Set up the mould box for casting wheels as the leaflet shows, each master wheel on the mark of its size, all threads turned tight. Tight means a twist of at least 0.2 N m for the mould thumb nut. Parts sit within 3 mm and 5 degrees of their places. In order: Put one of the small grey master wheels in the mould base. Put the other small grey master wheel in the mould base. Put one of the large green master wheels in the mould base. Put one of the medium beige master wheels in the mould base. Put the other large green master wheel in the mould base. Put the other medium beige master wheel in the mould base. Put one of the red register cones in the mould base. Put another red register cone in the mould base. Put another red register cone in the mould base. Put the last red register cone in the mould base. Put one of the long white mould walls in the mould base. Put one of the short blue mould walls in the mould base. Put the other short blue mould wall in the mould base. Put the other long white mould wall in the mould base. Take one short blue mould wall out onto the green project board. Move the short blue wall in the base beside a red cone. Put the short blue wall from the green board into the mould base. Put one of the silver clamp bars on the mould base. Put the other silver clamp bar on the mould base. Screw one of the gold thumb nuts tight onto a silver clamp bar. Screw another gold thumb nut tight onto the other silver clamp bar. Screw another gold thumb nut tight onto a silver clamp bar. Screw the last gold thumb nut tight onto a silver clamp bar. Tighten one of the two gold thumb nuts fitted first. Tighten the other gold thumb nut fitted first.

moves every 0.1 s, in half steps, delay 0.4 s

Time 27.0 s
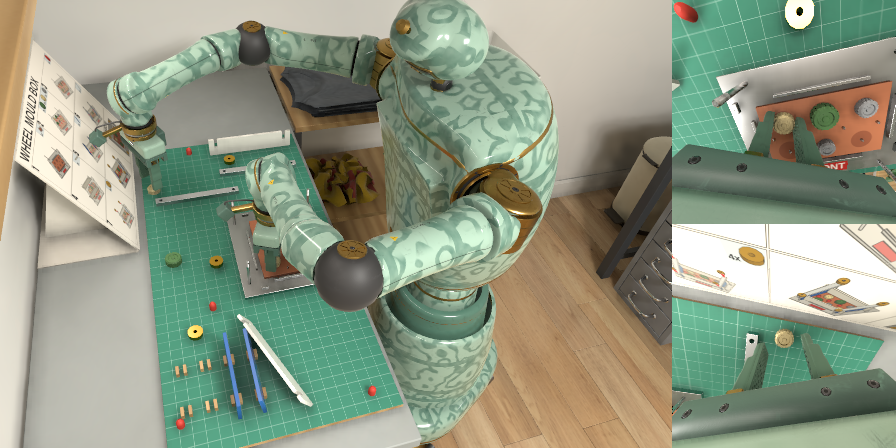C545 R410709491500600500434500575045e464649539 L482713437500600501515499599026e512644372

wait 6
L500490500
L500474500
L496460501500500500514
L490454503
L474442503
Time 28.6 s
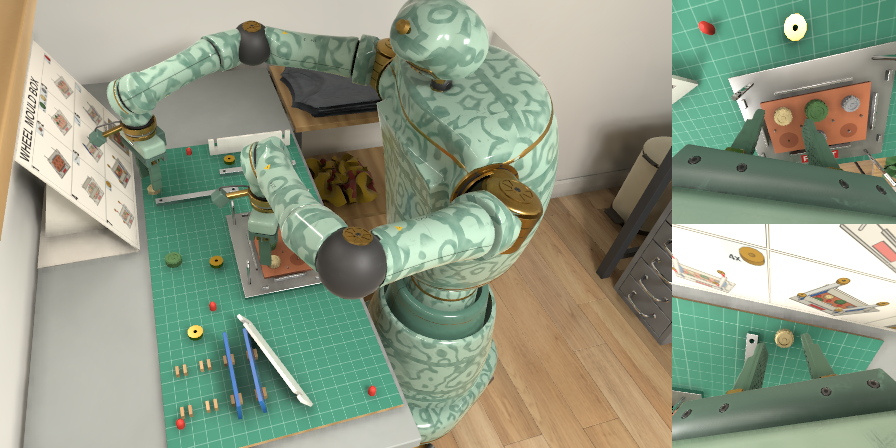C545 R410709491500600500434500575045e464649539 L478702437500600500515500599050e512635374

L381552505
L388550506
L408542504499500502500
L437532505
L465518501
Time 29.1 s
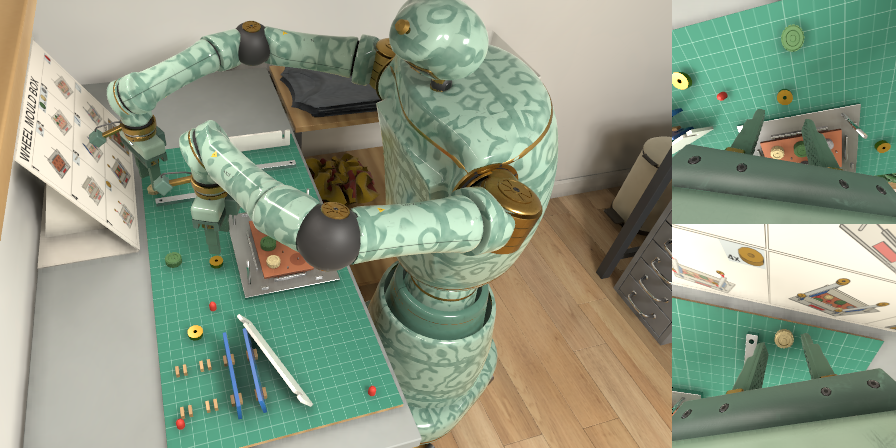C545 R410709491500600500434500575045e464649539 L450703439502600500515499599050e502644392

L485508500
hold
hold
L500500500
hold
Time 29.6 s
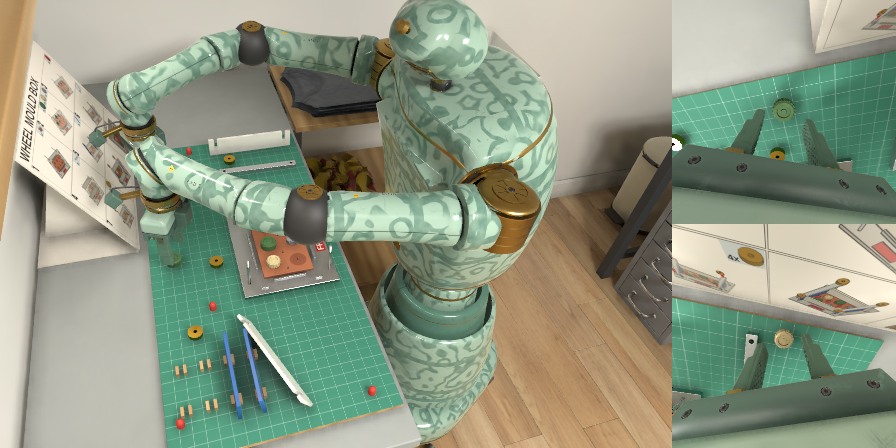C545 R410709491500600500434500575045e464649539 L433710440501600500515500599050e498652410

L500506500
L498516501
L498526501501500502500
L500528500
L502522499
